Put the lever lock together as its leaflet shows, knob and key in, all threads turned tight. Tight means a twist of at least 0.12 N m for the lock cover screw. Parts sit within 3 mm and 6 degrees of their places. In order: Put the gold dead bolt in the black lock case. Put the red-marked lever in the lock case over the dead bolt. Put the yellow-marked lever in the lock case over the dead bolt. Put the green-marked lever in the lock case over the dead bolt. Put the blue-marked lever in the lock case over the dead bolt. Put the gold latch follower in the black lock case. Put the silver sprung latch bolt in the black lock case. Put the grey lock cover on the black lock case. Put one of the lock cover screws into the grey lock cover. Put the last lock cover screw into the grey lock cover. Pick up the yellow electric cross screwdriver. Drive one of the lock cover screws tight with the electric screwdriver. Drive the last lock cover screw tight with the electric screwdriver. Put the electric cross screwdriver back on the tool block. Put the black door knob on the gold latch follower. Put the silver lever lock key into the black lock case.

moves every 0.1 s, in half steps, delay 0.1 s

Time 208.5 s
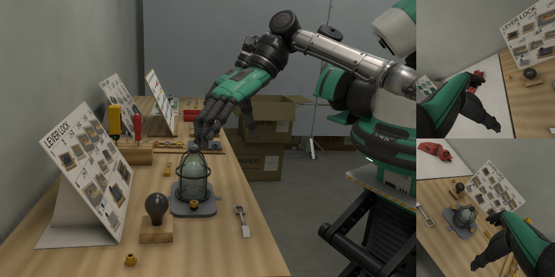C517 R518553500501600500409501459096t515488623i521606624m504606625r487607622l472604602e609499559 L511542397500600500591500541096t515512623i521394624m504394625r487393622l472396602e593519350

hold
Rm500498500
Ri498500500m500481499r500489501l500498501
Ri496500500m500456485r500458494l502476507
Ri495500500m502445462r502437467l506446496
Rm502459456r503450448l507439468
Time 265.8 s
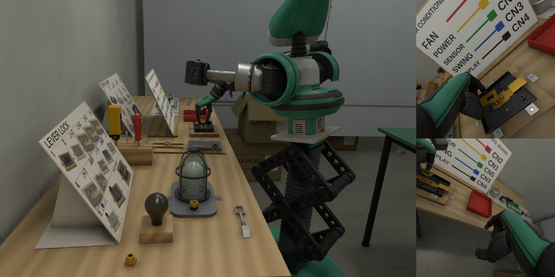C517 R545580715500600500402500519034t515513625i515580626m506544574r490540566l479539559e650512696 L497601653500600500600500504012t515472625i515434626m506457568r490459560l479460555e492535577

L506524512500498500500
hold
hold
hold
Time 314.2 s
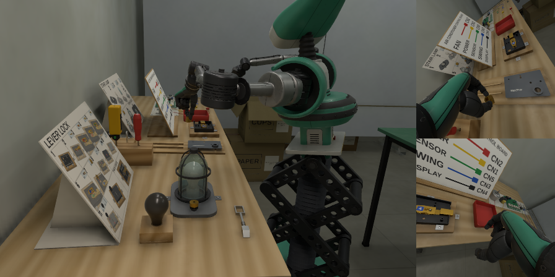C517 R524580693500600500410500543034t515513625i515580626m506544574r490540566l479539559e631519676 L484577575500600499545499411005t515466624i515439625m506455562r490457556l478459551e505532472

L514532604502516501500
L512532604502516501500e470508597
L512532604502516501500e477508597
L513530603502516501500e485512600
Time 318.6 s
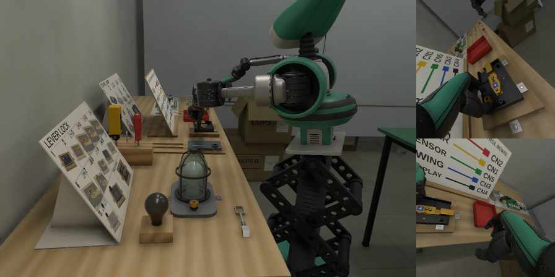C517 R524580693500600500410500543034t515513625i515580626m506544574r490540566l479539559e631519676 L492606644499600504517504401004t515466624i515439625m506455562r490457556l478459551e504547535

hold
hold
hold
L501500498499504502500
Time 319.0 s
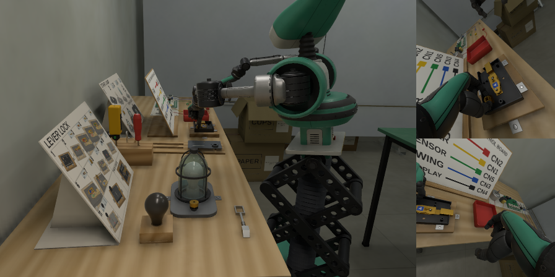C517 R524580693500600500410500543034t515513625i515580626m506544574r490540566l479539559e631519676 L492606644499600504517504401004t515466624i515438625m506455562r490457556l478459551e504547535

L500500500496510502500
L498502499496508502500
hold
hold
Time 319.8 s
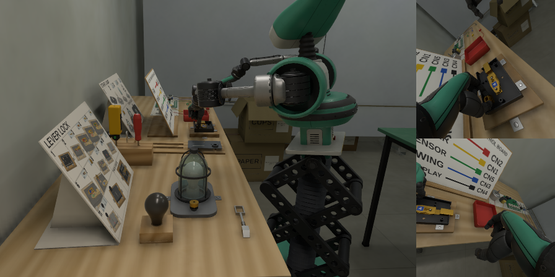C517 R524580693500600500410500543034t515513625i515580626m506544574r490540566l479539559e631519676 L492606644497600502512502401004t515465624i515438625m506455562r490457556l478459551e504547535

hold
hold
hold
hold
L500498500
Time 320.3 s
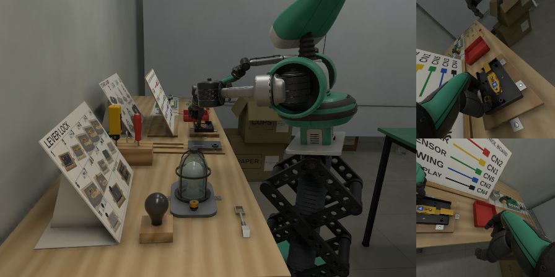C517 R524580693500600500410500543034t515513625i515580626m506544574r490540566l479539559e631519676 L492606644497600502512502401004t515465624i515438625m506455562r490457556l478459551e504547535

L500494500
hold
hold
hold
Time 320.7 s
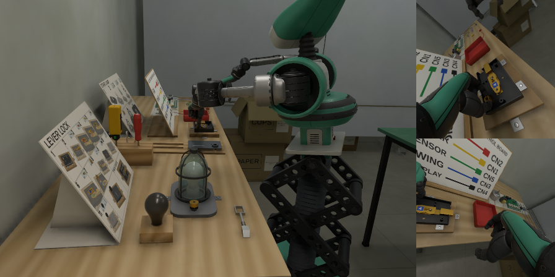C517 R524580693500600500410500543034t515513625i515580626m506544574r490540566l479539559e631519676 L492605644497600502512502401004t515465624i515438625m506455562r490457556l478459551e504547535

hold
hold
L502498501
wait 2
Lt502493498i501508498
hold
L500500500500502500500
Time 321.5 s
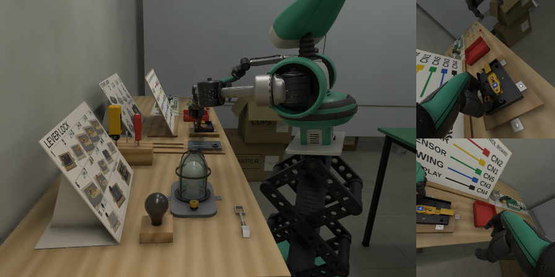C517 R524580693500600500410500543034t515513625i515580626m506544574r490540566l479539559e631519676 L492605644497600502512502401004t515465624i515438625m506455562r490457556l478459551e504547536

L500500497500502503500
L500500497502504504500
hold
hold
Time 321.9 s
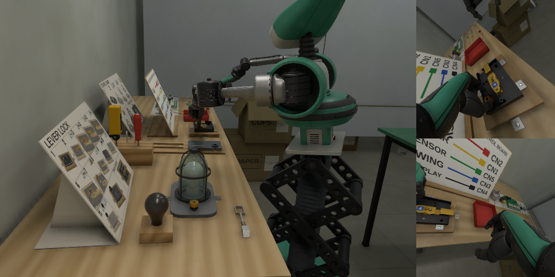C517 R524580693500600500410500543034t515513625i515580626m506544574r490540566l479539559e631519676 L492605644496600503510503401004t516465624i515438625m506455562r490457556l478459551e504547535

hold
L500500500500504500500
L498500499503510500500
L498502499503512500500t499493498
L500506497
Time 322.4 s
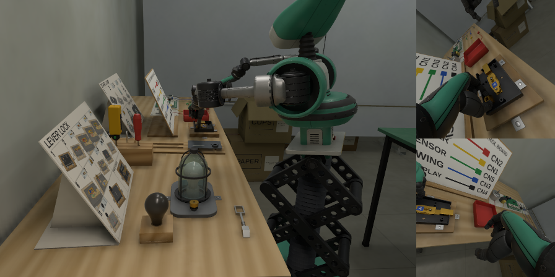C517 R524580693500600500410500543034t515513625i515580626m506544574r490540566l479539559e631519676 L492605644496600504506504400004t516465624i515438625m506455562r490457556l478459551e504548535

L503508500
L500498500
hold
hold
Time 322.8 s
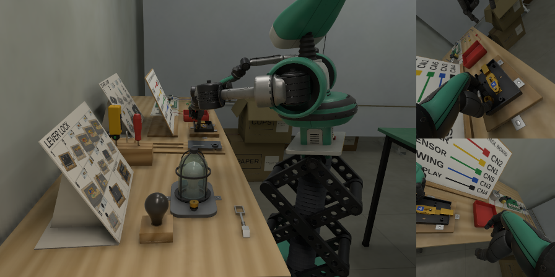C517 R525580693500600500410500543034t515513625i515580626m506544574r490540566l479539559e631519676 L492606644496600504503504400004t515465624i515438625m506455562r490457556l478459551e504548535

hold
hold
hold
hold
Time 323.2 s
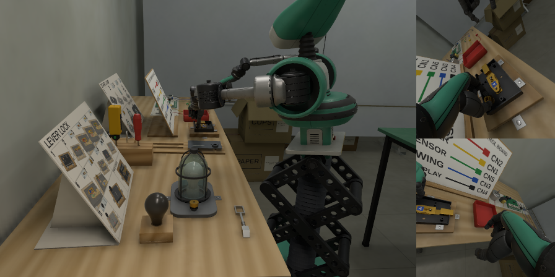C517 R524580693500600500410500543034t515513625i515580626m506544574r490540566l479539559e631519676 L491605644496600504503504400004t514465624i515438625m506455562r490457556l478459551e504548535

L503500500501492496500
L503502500501486491500t502493498
L501502498500488493500
L498502499
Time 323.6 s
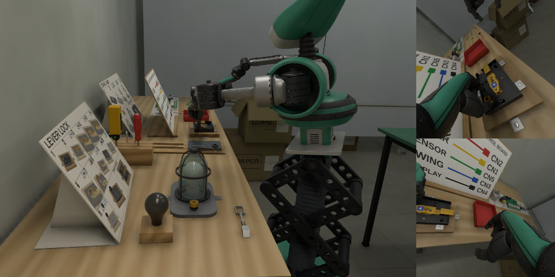C517 R524580693500600500410500543034t515513625i515580626m506544574r490540566l479539559e631519676 L492606644500600505510505401004t515466624i515438625m506455562r490457556l478459551e504549534

L500502500
hold
hold
L502500501
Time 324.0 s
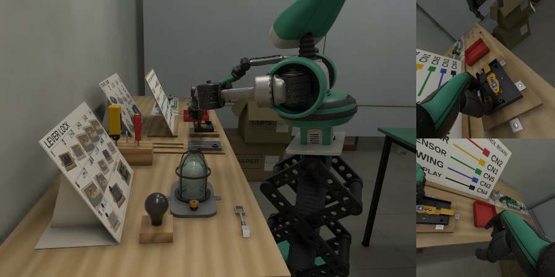C517 R525580693500600500410500543034t515513625i515580626m506544574r490540566l479539559e631519676 L492606644500600504511504401004t515466624i515438625m506455562r490457556l478459551e504549534

hold
L497502500
L498500499
hold
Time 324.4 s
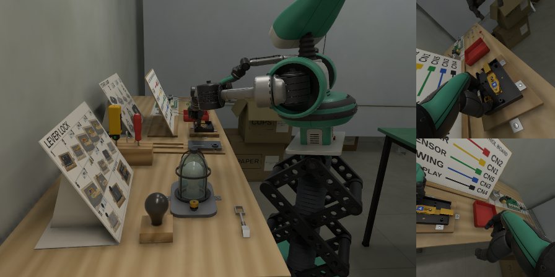C517 R524580693500600500410500543034t515513625i515580626m506544574r490540566l479539559e631519676 L492606644500600504511504401004t515466624i515438625m506455562r490457556l478459551e504549534

hold
hold
Ri500501500m500500501
Rt499495501i501507501m500501509
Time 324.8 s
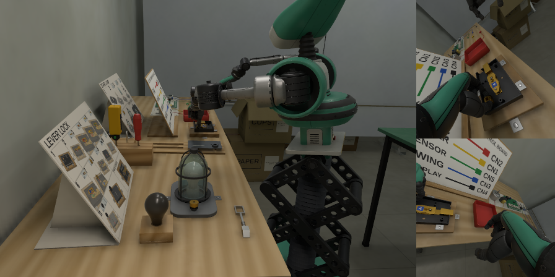C517 R524580693500600500410500543034t515513625i515580626m506544574r490540566l479539559e631519676 L492606644500600504511504401004t515466624i515438625m506455562r490457556l478459551e504549534

Rt499486501i504516501m499512533
Rt500480499i506519500m499533546
Rt500481497i506517498m500554538
Ri505510497m501548518
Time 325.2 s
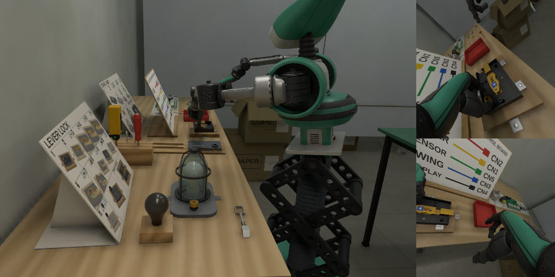C517 R524580693500600500410500543070t515496625i520599626m505564616r490540566l479539559e631519676 L492606644500600504511504401004t515466624i515438625m506455562r490457556l478459551e504549534

Rm501530503
Rm501513499 Lt500493498
hold
hold
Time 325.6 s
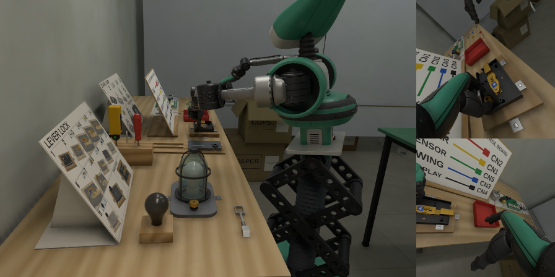C517 R524580693500600500410500543096t515488623i523602626m506606625r490540566l479539559e631519676 L492606644500600504511504401004t515466624i515438625m506455562r490457556l478459551e504549534

hold
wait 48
R504500498
R513498492498498499500
R524498483498494496500
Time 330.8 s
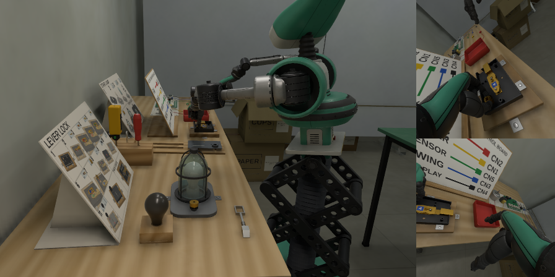C517 R525580693500600500410500543096t515488623i523602626m506606625r490540566l479539559e631520676 L492606644500600504511504401004t515466624i515438625m506455562r490457556l478459551e504549534

R535498468496490495500
R539498452496484495500
R538496436493478495500
R534494421495472497500e530586489
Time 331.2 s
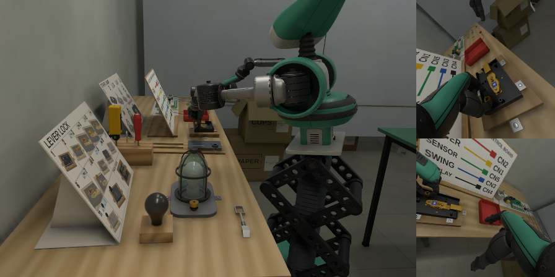C517 R531580687502600498407503536096t515488623i523602626m506606625r490540566l479539559e638529675 L492606644500600504511504401004t515466624i515438625m506455562r490457556l478459551e504549534

R527488411496466499500e517598487
R517482407499462502500e499596487
R511478409500462503500e485586487 Lt500494499i501509498
R507478421502464504500e477572488
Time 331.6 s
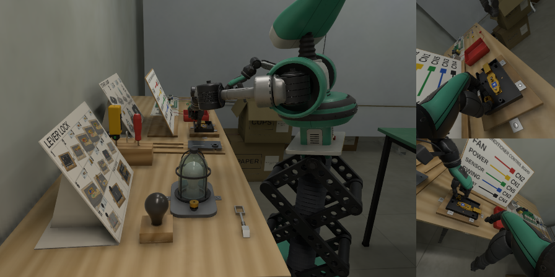C517 R538577667503600497401503510096t515488623i523602626m506606625r490540566l479539559e641554672 L492606644500600504511504401004t515466624i515438625m506455562r490457556l478459551e504549534

R505478437504470505500e475554490
R505486459503480502500e480538493
R502490480
R500496493
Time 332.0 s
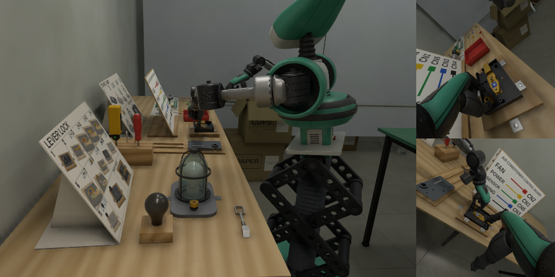C517 R539573656500600500400500493096t515488623i523602626m506606625r490540566l479539559e638561670 L492606644500600504511504401004t514466624i515439625m506455562r490457556l478459551e504549534

hold
R500500500499500502500
hold
Lt502493498
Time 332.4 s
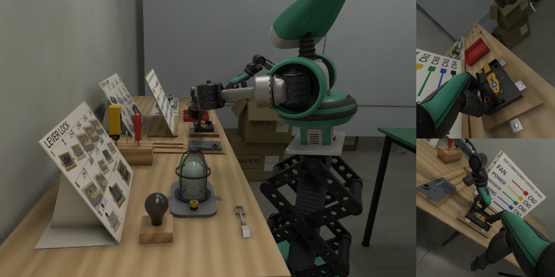C517 R539573655500600500400500492096t515488623i523602626m506606625r490540566l479539559e637562670 L492606644500600504511504401004t514466625i515439625m506455562r490457556l478459551e504549534

hold
hold
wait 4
Rt500509502i500499500m500496501 Lt501495499i501506498
Rt500514502i500494500m500490501 Lt500499500i500502500
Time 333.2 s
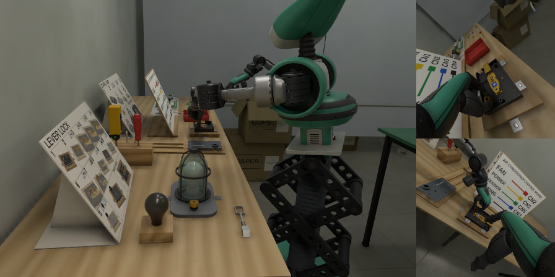C517 R539573655500600500400500492096t515488623i523602626m506606625r490540566l479539559e637562670 L492606644500600504511504401004t515466624i515439625m506455562r490457556l478459551e504549534

Rt500516501i500492499m500488500 Lt500501500i500499500
Rt500511500m500489500 Lt500501500i500499500
Rt500510500i501492499m500489500 Lt500502500i500498500
Rt500512500i501489500m500488500 Lt500503500i499498500
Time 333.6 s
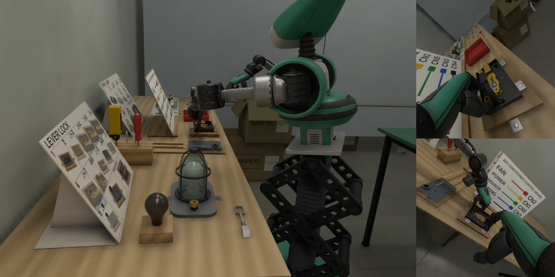C517 R539573655500600500400500492072t515505625i523592625m506592626r490540566l479539559e637562670 L492606644500600504511504401007t515467625i515437626m506455562r490457556l478459551e504549534

Rt500513500i500487500m500488500 Lt500507500i499494500m500500502r500501502l500500502
Rt500510500i500488500m500488500 Li500496500m500502504r500502504
Rt500499500i500496500m500495500 Lm500502507r500504505l501502505
Rt501504499i500497500m500497499r500500499 Lm500501504r500502505l500501503
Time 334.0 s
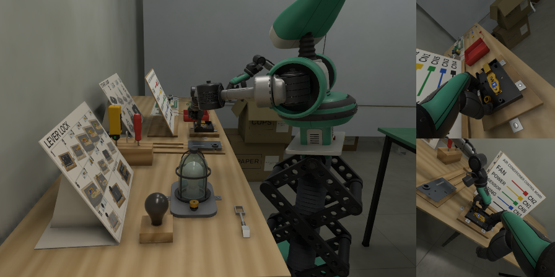C517 R539573655500600500400500492043t515519625i524577625m506577626r490540566l479539559e638562670 L492606644500600504511504401012t515471624i515432626m506456565r490458559l478459553e504549534

Rt500501500i500498500m500497500r499500500 Lt501505500m500502504r500500504l501501505
Rt500504500i500495500m500495500 Lm500500505r500499503
Rt499500500i500499500m500499500 Lt501506501r500500502l501501503
Rt501510498i499495499m500496498r500500499l500501499 Lm500498504r500500502
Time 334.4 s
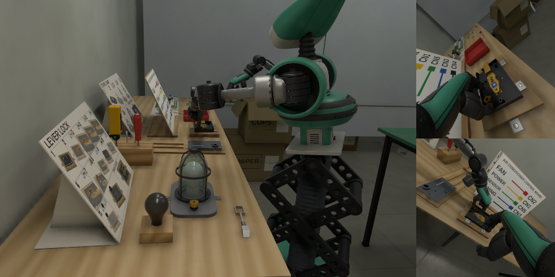C517 R539573655500600500400500492039t515520624i524574625m506574625r490540566l479539559e637562670 L492606644500600504511504401012t515471624i515432626m506458571r490459563l479460558e504549534

Rt500502500i500498500m500498500r501500500l500500501 Lt501507501m500499502r500500502
Rt501506499i500497500m500496500r500500499l501500500
R498498496500496500500t501511498i500494499m500493499r500500497l500500498 L501494496t501508501
R489492485500484500500t500497500i500501500m500501500r500500501l501500500 L500472490
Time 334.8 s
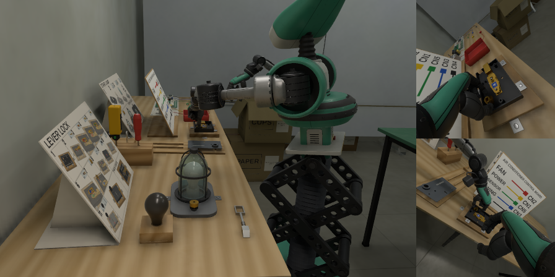C517 R539573655500600500400500492031t515525624i524571625m506571625r490540565l479539559e637562670 L492606644500600504511504401013t515472624i515432626m506457574r490460566l479461559e504549534

R478486472500474500500t499494501i500502500l500500501 L495450477500498500500t500508501
R474484467500470500500r500500502 L482448450500490500500t500504501
R473484466502468501500 L470460425498482499500t500497500
R473484466500468500500 L466468410498480499500t500495500e474472413
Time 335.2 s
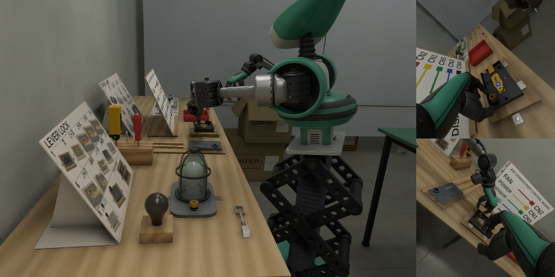C517 R535570650500600500404500473033t515523624i524571625m506571625r490540566l479539559e630558674 L489597636500600504516504401021t516480625i515432626m506457574r490460566l479461559e499544524

R473484466499468502500 L468472404497480500500
R474484467499468502500 L467474402496480499500
R474486467500468500500 L467474402497480498500t499499500
R474484467500468500500 L465472401498480499500
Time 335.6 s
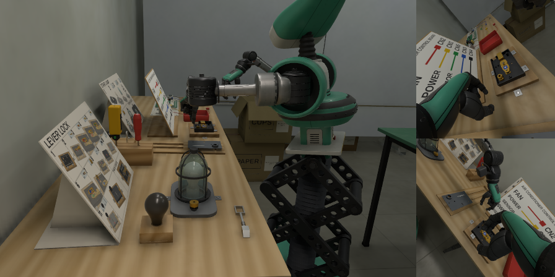C517 R530568644500600500411500454034t515523624i524571625m506572625r490540566l479539560e621561674 L483592619499600503529503404016t516475625i515432626m506457574r490460566l479461559e497540509

R476486468500470500500 L465474401498478499500e506480413
R486492482500482500500 L465474401497478498500e510478417
R496496495 L467472402496480499500e515482420
L469474406496482499500e520488424
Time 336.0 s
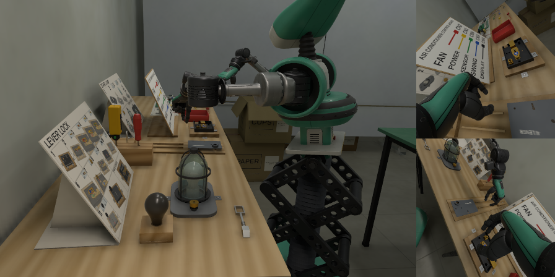C517 R525565638500600500422500437034t515523624i524571625m506572625r490540566l479539560e609563673 L476586598499600503543503410015t515474625i515432626m506457574r490460566l479461559e498537490

L471474413497482498500e523488430
L473480424498484499500
L479486443498488499500
R500500500 L488492469
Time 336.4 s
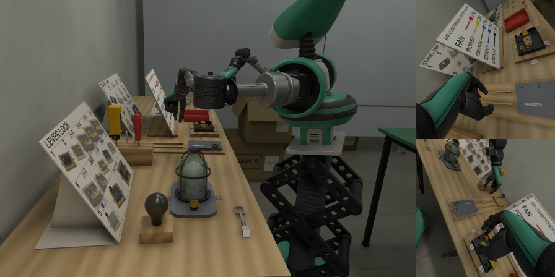C517 R526565638500600500422500437034t515523624i524571625m506572625r490540566l479539560e609563673 L470581579499600501555501416015t515474625i515432626m506457574r490460566l479461559e503535475

L497496490
hold
hold
R500498500 L500498500
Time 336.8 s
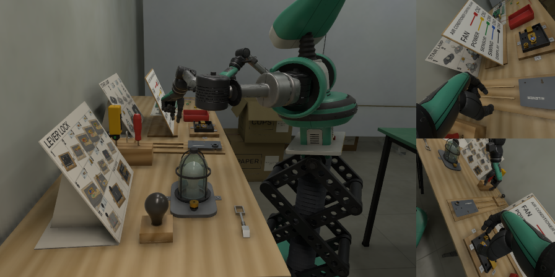C517 R526565638500600500422500437034t515523624i524571625m506572625r490540566l479539560e609563673 L469580575500600501557500418015t515474625i515432626m506457574r490460566l479461559e504534472

R501486498e503486500 L500486500499500502500e502508501
R501470498502500501500e505470496 L500468500e505510503
R503452500e505456493 L503452500e509500504
R503446500e500452493 L504446498e510494507
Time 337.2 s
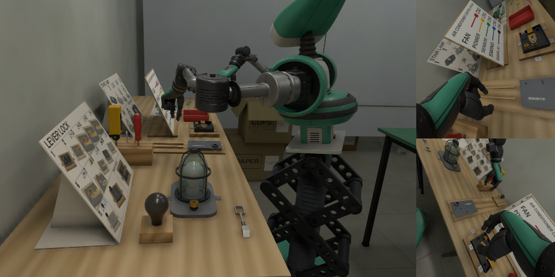C517 R526561638500600500422500437034t515523624i524571625m506572625r490540566l479539560e609557672 L468575575499600500557500418015t515474625i515432626m506457574r490460566l479461559e505535473

R501446498e499454492 L503448500e510490507
R500454500e500456493 L500456500e510486507
R499460502e505458493 L499460502e510484507
R499464502e505460493 L497464500e510484507
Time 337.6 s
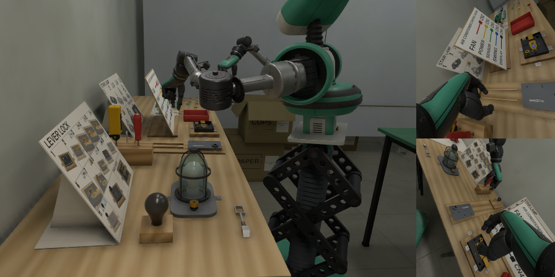C517 R526550638500600500422500437034t515523624i524571625m506572625r490540566l479539560e609548671 L469564575499600500557500418015t515474625i515432626m506457574r490460566l479461559e507532475

R500464500e503460492 L500464500e510488510
R500472500e506464492 L500474500e513494509
R498488499498500499500e507476493 Le512506511
Re504492498
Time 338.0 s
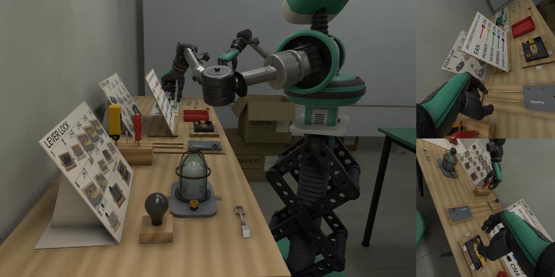C517 R526543638500600500422500437034t515523624i524571625m506572625r490540566l479539560e610540669 L469558575499600500557500418015t515474625i515432626m506457574r490460566l479461559e510531477

hold
hold
hold
hold
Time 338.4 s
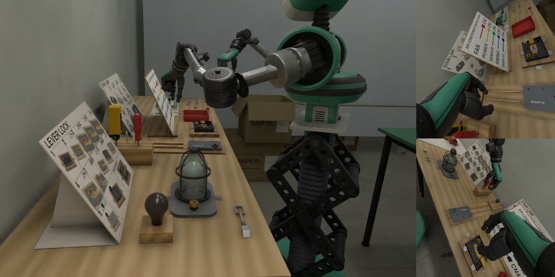C517 R525543638500600500422500437034t515523624i524571625m506572625r490540566l479539560e610540669 L468559575500600500557500418015t515474625i515432626m506457574r490460566l479461559e510532477

B500501503
B500502509
B500503517
B500504525
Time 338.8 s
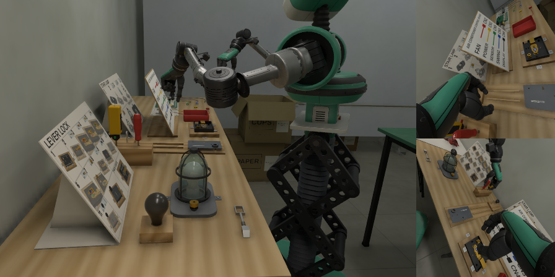C517 R524543637500600499423500436034t515523624i524571625m506572625r490540566l479539560e609540669 L468558573499600500558500418015t515474625i515432626m506457574r490460566l479461559e510532476

B501505533
B501507541
B501508548
B500509554
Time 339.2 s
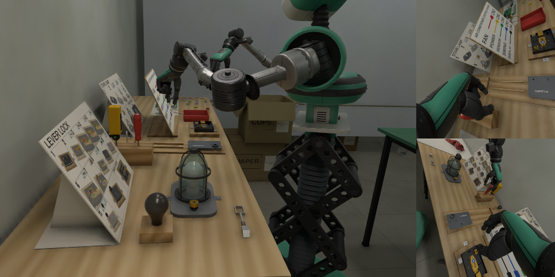C517 R514543625500600499431500428034t515523624i524571625m506572625r490540566l479539560e592540666 L465558555499600500567500425015t515474625i515432626m506457574r490460566l479461559e519532461

B500510560
B500512566
B501512571
B501513575
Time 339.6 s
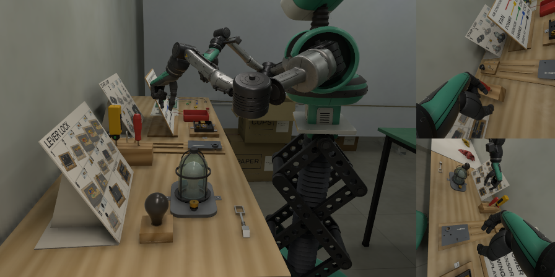C517 R500543603500600500445500417034t515523624i524571625m506572625r490540566l479539560e568540656 L465558525499600500579500439015t515474625i515432626m506457574r490460566l479461559e536532442

B501513578
B500514581
B500514584
B500515585
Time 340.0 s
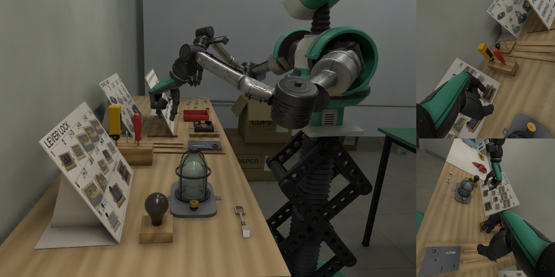C517 R489543576500600500463500407034t515523624i524571625m506572625r490540566l479539560e548540644 L470558493500600500590500456015t515474625i515432626m506457574r490460566l479461559e554532428

B501514585
B501514585
B500514584
B500514581
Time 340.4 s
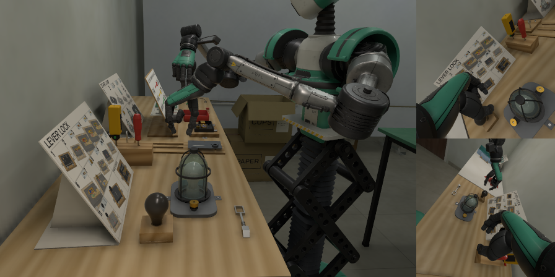C517 R483543540500600500487500401034t515523624i524571625m506572625r490540566l479539560e523540621 L486558455500600500598500480015t515474625i515432626m506457574r490460566l479461559e583532413

B501514579
R502498501 B501513576
B500512572
B500511567
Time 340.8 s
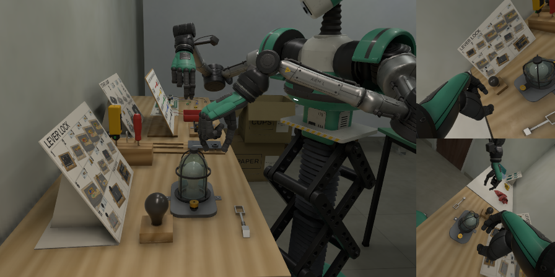C517 R488543502500600500514500401034t515523624i524571625m506572625r490540566l479539560e503540588 L512558421500600500600500506015t515474625i515432626m506457574r490460566l479461559e621532406

B501511561
B501510555
B500508549
B500507542
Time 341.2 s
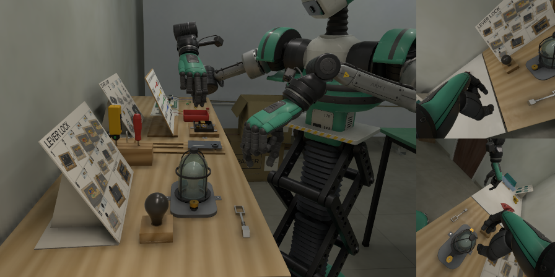C517 R496543479500600500531500405034t515523624i524571625m506572625r490540566l479539560e497540567 L535558403500600500597500524015t515474625i515432626m506457574r490460566l479461559e643532407

B501506535
B501505527
B500503519
B500502511
